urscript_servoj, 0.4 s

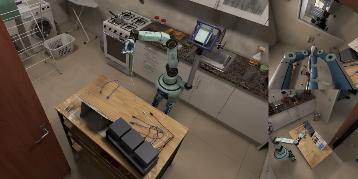R joints 47 4 77 91 70 101, 535 -189 693, 92 40 -4, -8 8 -99, 3, tips 0 -15 146, 6 3 146, -4 5 143. Torso joints 291. Base. Camera 1499 601 1574, -57 -40 -72, -62 78 6
servoj([0.8144, 0.0642, 1.3519, 1.5844, 1.2216, 1.7653])
rq_move(250)
set_thumb([0.000, -0.015, 0.146])
set_index([0.006, 0.003, 0.146])
set_middle([-0.004, 0.005, 0.143])
set_torso([0.291])
set_base([0.000, 0.000, 0.0000])

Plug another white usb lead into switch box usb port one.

rq_move(248)
set_thumb([0.000, 0.001, 0.138])
set_index([-0.015, -0.008, 0.131])
set_middle([0.010, -0.005, 0.133])
set_base([0.000, 0.000, -0.0002])
